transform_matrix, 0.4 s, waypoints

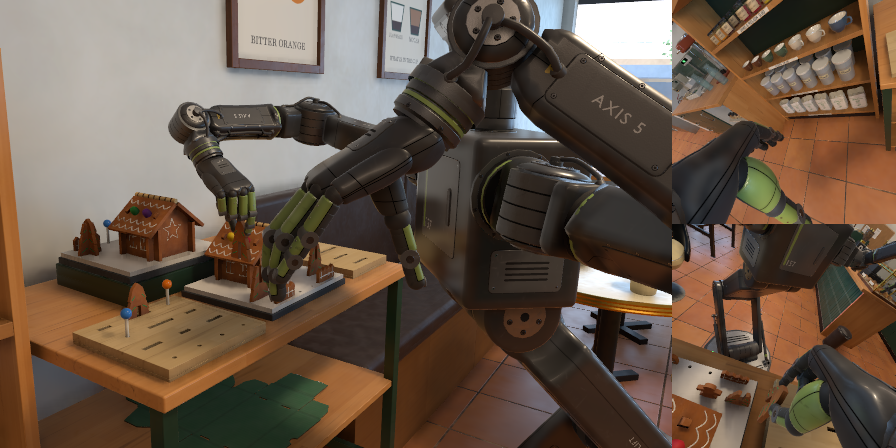R 413 -241 979, -10 -9 -99, -63 78 0, 14, tips 15 27 124, 15 66 125, 7 45 63, -10 42 56, -22 41 51. L 306 400 1084, 0 0 -100, -100 0 0, 96, tips 15 12 123, 21 -106 124, 4 -106 125, -13 -107 122, -28 -104 102. Base. Camera 382 860 1236, -14 -97 -22, -99 13 2
right matrix: -0.771 -0.628 -0.103 0.413 -0.622 0.778 -0.088 -0.241 0.135 -0.004 -0.991 0.979; gripper: 0.014; thumb: 0.015 0.027 0.124; index: 0.015 0.066 0.125; middle: 0.007 0.045 0.063; ring: -0.010 0.042 0.056; little: -0.022 0.041 0.051
left matrix: 0.000 -1.000 -0.002 0.306 -1.000 0.000 -0.001 0.400 0.001 0.002 -1.000 1.084; gripper: 0.096; thumb: 0.015 0.012 0.123; index: 0.021 -0.106 0.124; middle: 0.004 -0.106 0.125; ring: -0.013 -0.107 0.122; little: -0.028 -0.104 0.102
base: 0.000 0.000 0.000

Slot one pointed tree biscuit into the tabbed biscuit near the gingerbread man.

right matrix: -0.626 -0.775 -0.088 0.378 -0.767 0.632 -0.107 -0.262 0.138 0.000 -0.990 0.970; gripper: 0.000; thumb: 0.015 0.035 0.123; index: 0.016 0.058 0.124; middle: 0.006 0.044 0.063; ring: -0.010 0.041 0.057; little: -0.021 0.041 0.051
left matrix: 0.000 -1.000 -0.001 0.306 -1.000 0.000 0.000 0.400 0.000 0.001 -1.000 1.084
